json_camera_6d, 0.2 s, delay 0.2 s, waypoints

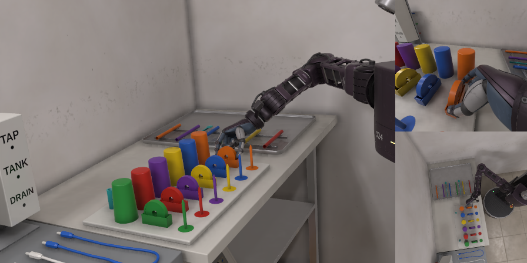R 87 65 1510, -25 91 -33, -87 -6 49, 36, tips 13 6 104, 13 71 105, 5 38 53, -9 36 47, -18 35 43. Base. Camera 555, -9 -95 -29
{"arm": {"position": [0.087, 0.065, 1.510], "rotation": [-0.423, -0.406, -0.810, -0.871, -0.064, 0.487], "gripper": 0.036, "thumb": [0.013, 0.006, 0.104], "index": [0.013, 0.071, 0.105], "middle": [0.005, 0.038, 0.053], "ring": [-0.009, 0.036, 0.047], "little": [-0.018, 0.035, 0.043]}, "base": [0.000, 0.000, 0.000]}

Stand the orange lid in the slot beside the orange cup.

{"arm": {"position": [0.088, 0.059, 1.512], "rotation": [-0.423, -0.406, -0.810, -0.871, -0.064, 0.487], "gripper": 0.045, "thumb": [0.012, -0.002, 0.104], "index": [0.013, 0.079, 0.105], "middle": [0.005, 0.037, 0.054], "ring": [-0.008, 0.035, 0.047], "little": [-0.018, 0.035, 0.043]}, "base": [0.000, 0.000, 0.000]}
